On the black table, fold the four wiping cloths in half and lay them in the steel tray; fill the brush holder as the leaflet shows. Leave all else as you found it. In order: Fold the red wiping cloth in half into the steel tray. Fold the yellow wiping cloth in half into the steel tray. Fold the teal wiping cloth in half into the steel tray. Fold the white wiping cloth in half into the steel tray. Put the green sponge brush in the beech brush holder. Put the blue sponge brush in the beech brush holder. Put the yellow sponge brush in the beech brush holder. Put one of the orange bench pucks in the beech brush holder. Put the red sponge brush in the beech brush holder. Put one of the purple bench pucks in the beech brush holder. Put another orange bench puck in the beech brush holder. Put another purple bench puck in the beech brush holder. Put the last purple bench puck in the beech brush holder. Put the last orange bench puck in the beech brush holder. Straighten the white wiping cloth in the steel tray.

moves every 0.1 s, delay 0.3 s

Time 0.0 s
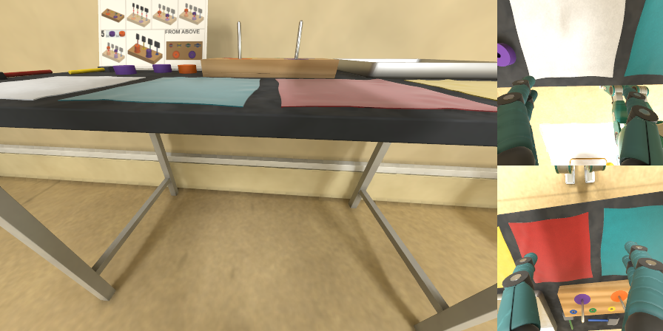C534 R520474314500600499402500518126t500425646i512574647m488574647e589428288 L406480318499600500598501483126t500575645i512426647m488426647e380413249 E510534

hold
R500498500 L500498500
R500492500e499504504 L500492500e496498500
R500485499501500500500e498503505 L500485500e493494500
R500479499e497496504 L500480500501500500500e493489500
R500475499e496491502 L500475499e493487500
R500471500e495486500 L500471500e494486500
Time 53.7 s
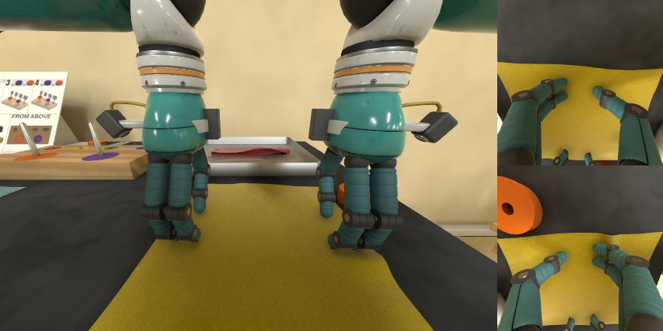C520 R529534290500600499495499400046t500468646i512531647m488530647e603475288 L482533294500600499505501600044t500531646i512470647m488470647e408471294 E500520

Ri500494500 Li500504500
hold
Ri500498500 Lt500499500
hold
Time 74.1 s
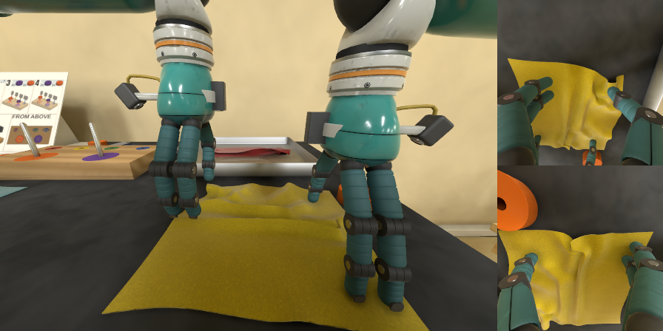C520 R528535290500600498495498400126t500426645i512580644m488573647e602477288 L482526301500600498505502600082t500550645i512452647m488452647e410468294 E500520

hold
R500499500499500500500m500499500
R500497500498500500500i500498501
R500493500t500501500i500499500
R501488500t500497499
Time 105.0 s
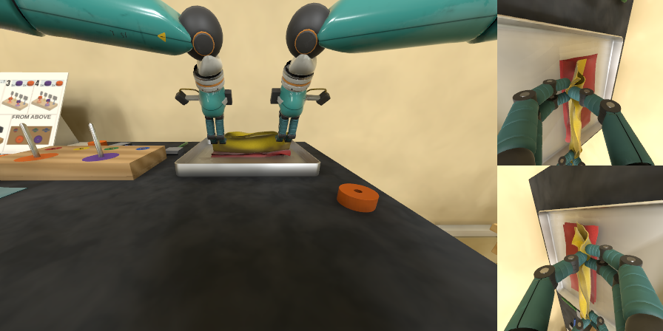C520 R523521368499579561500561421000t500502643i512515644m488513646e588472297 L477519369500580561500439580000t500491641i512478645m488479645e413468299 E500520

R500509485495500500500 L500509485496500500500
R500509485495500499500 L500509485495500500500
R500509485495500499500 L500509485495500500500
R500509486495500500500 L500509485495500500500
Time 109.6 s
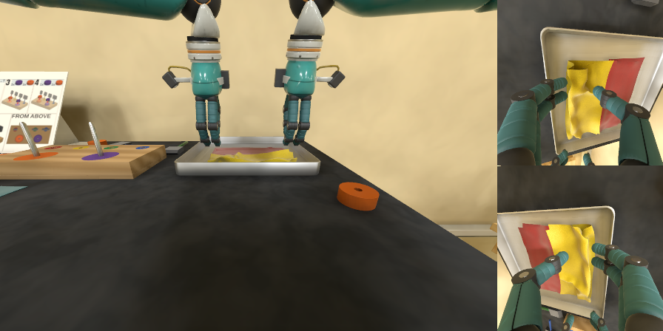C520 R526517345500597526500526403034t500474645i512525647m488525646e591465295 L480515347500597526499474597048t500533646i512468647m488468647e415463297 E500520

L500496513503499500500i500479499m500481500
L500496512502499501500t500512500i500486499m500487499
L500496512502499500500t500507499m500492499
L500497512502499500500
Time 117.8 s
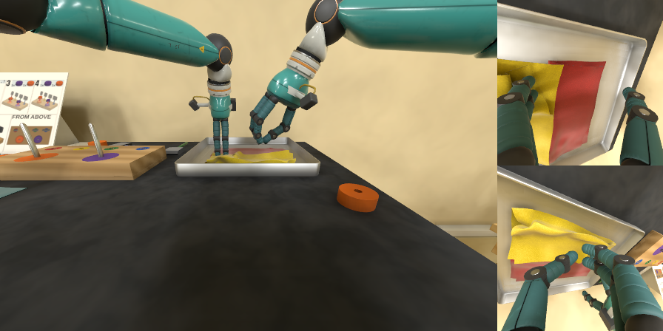C520 R507520350457588521415469457005t500488646i512511646m488510647e592480294 L477527383497593537492463593126t500575646i512426647m488427647e433470303 E500520

R494501501496513508500 Lm500501500
R494501501497513508500 Lm500499500
R493501500497513509500
R493501500496513509500
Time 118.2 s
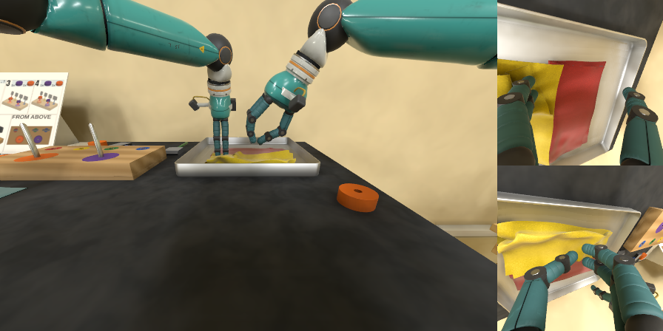C520 R504520350451583525413456478005t500488646i512511646m488510647e593483293 L477527383497593537492463593126t500575646i512426647m488427647e433470303 E500520

R493501501496513508500
R491502501497512508500
R488502501498509506500
R485503502498506504500
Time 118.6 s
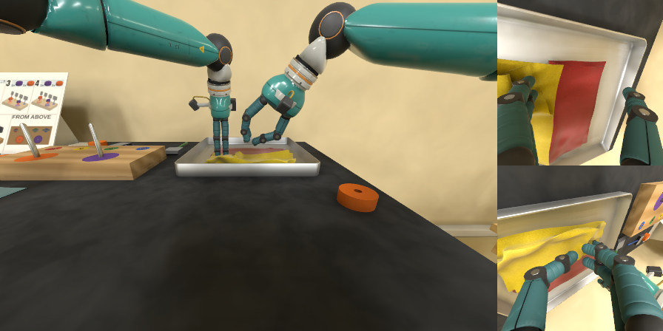C520 R501520350446578531417444498005t500488646i512511646m488510647e594487292 L477527383497593537492463593126t500575646i512426647m488426647e433470303 E500520

R482504503 Li500501500
R480505503 Lm500500499
R480505503e484499508
R480505503
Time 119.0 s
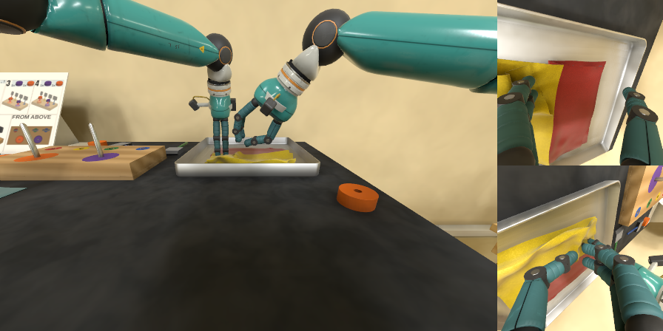C520 R496521351444575536423437512005t500488646i512511646m488510647e591491292 L476527383497593537492463593126t500575646i512426647m488426647e433470303 E500520

R480506503
R481508503 Li500499500m500499500
R485508502
R490506501
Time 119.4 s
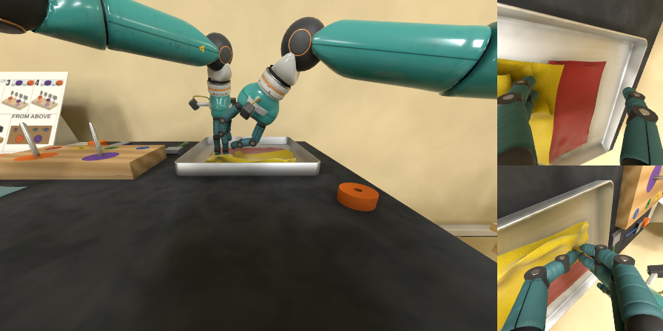C520 R490522350444575536423437512005t500488646i512511646m488510647e586490293 L480526380497593537493463593126t500575646i512427647m488427646e435470301 E500520

R496504500
hold
hold
R500500500
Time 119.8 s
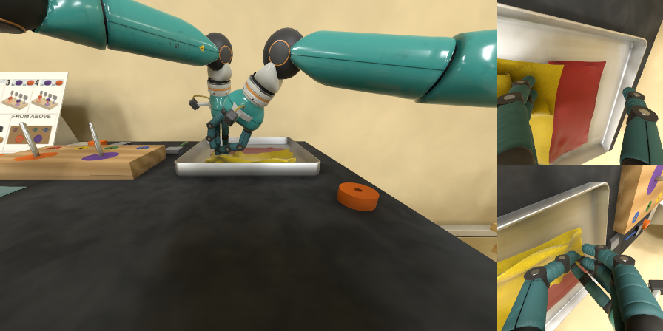C520 R483525351444575536424437512005t500488646i512511646m488510647e580492294 L480526380497593537493463593126t500575646i512426647m488426646e435470301 E500520

hold
R500502500
R500504499
R500506499
R499507498
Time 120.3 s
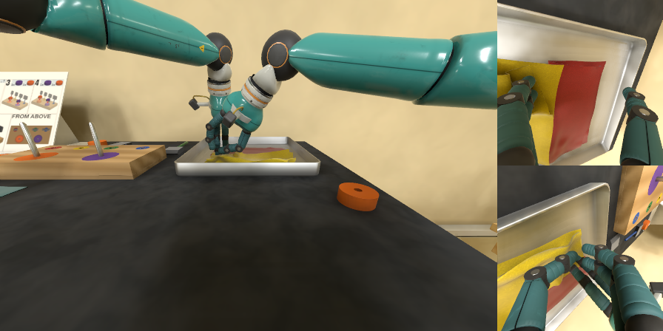C520 R483526351444575536424437512005t500488646i512511646m488510647e580492294 L480526380497593537493463593126t500575646i512426647m488426646e435470301 E500520

R500508498
R500508498
R500506499
R500504499 Li500500499
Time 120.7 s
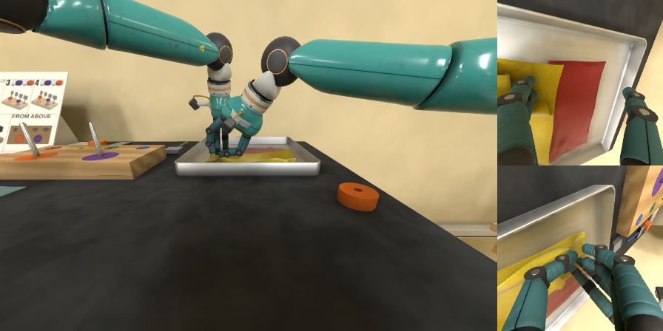C520 R483528350444575536423437512005t500488646i512511646m488510647e580493294 L480526380497593537493463593126t500575646i512426647m488426646e435470301 E500520

R500502499
hold
hold
hold
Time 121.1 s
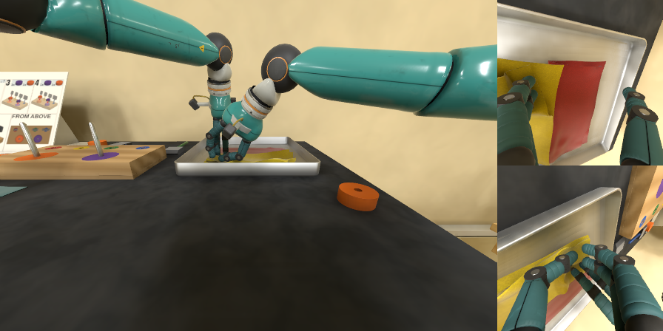C520 R483531350444575536423437512005t500488646i512511646m488510647e581495293 L480526380497593537493463593126t500575646i512426646m488426646e435470301 E500520

R500501501 Li500500501
R500503501
R500504500 Lm500499501
R500503500
R500503500
R500503500
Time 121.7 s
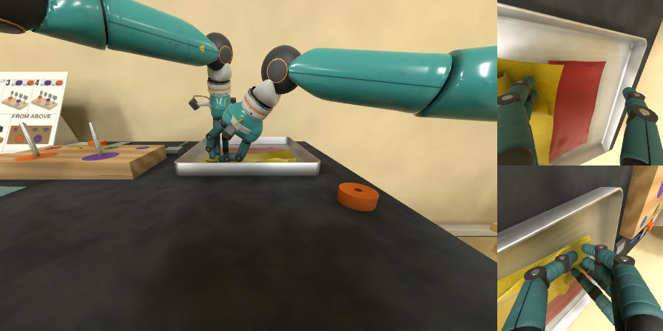C520 R483532350444575536423437512005t500488646i512511646m488510647e581496293 L480526380497593537493463593126t500575646i512426647m488426646e435470301 E500520

R499503500 Lm500500499
R499503500
R500504500
R500504500
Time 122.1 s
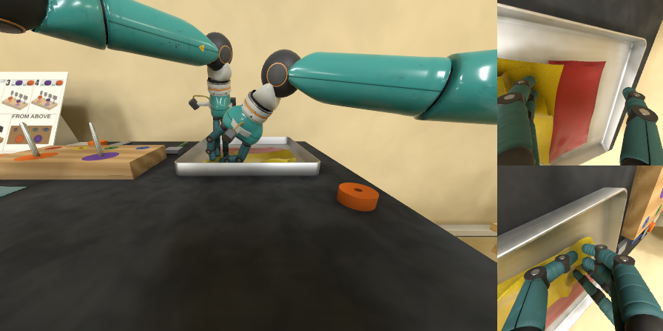C520 R483533350444575536423437512005t500488646i512511646m488510647e580496293 L480526380497593537493463593126t500575646i512426647m488426648e435470301 E500520

Lm500500499
hold
Rt500496501
Rt500496502
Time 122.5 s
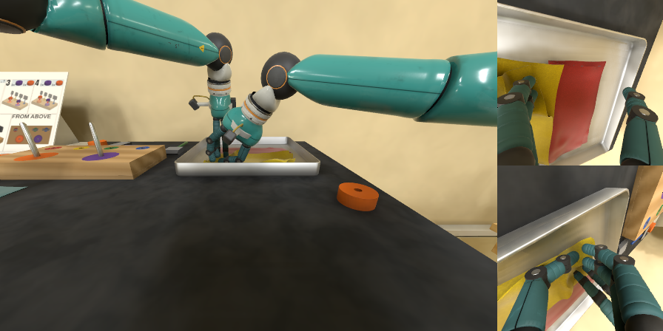C520 R483533350444574537424437512003t500490645i512511646m488510647e580496293 L480526380497593537493463593126t500575646i512426647m488426647e435470301 E500520

Rt500495502
R500503500 L500501503
Rt500495502 L500501505m500500501
Rt500494502 L500501506
Rt500494503 L499500507
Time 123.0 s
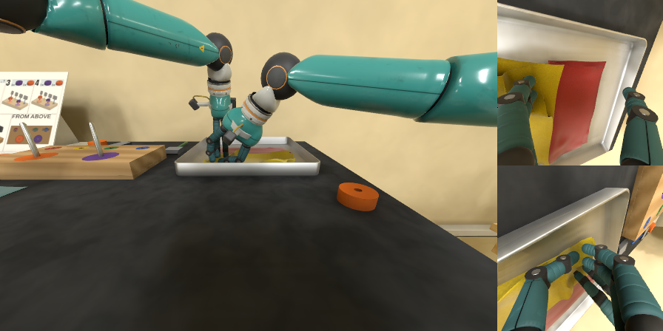C520 R483533350444574537424437512003t500490644i512511646m488510647e580496293 L479526381497593537493463593126t500575646i512426647m488426646e435470301 E500520

Rt500493503 L499500507
R500504500 L499501507i500501500m500503501
Rt500492503 L500501507
R500504500 L500501507m500504502
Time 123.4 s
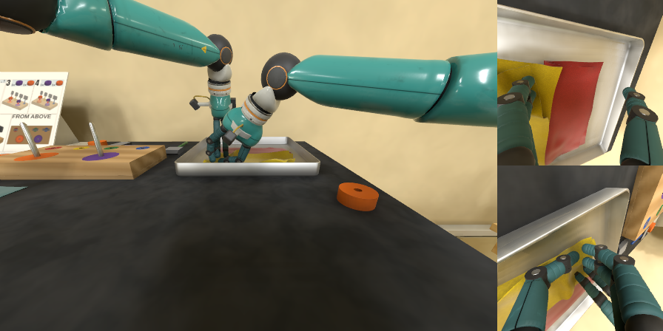C520 R483533350444574537424437512003t500491645i512511646m488510647e581496293 L479526383497593537493463593126t500575646i512425646m488424646e438470301 E500520

hold
Rt500491503 Lm500505502
hold
Rt500490503 Lm500507503
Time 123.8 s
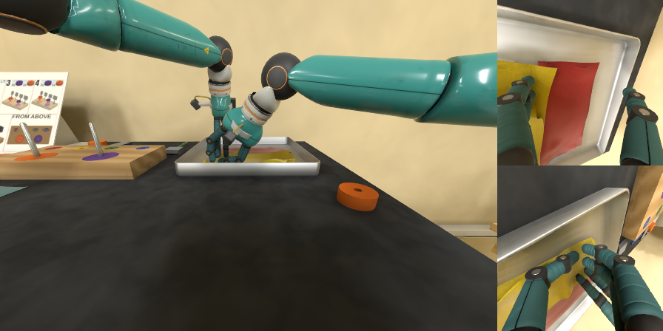C520 R483533350444574537424437512003t500490645i512511646m488510647e581497293 L479526385497593537493463593126t500575646i512425646m488423645e441470301 E500520

R500504500 Lm500506502
R500503500 Lm500506502
R500501500t500490503 L500500502m500507502
R500499500 L500498502
R501494500 L500495501
R500491500 L500493500m500502501
R497491501t500496501 L500494499m500497499
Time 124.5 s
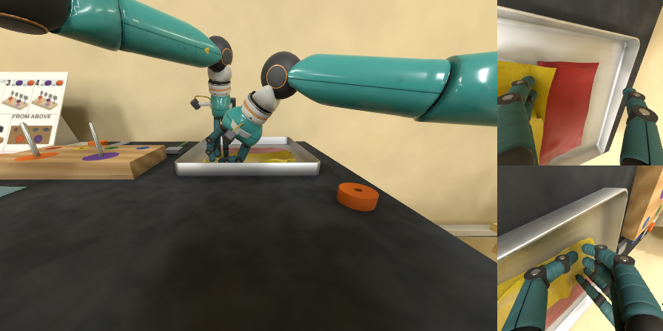C520 R483533350444574537424437512006t500488645i512511646m488510647e580496293 L479526385497593537493463593126t500575646i512426646m488426647e441470301 E500520

R493493502t500504499 L500497498m500496499
R490496502t500507498 L499499498m500496499
R488499503t500507498 L498500498
R488500503t500505499 L499500497
